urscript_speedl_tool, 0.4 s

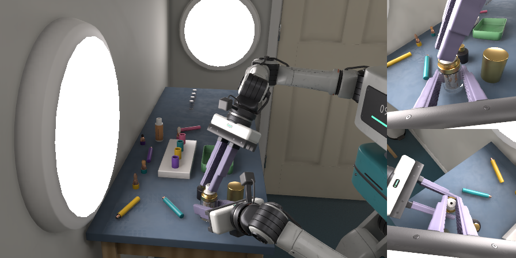R 51 492 790, -39 87 -31, -62 0 78, 19. L 46 564 798, -42 42 80, 89 0 46, 43. Base. Camera 590, 1 40 92, 100 -2 0

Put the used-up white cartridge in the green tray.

speedl(in_tool([0.026, 0.001, -0.045, 0.00, 0.00, 0.00]), a=5) # right
rq_move(227) # right
speedl(in_tool([0.000, 0.000, 0.000, 0.00, 0.00, 0.00]), a=5) # left
rq_move(188) # left
set_base([0.000, 0.000, 0.000])
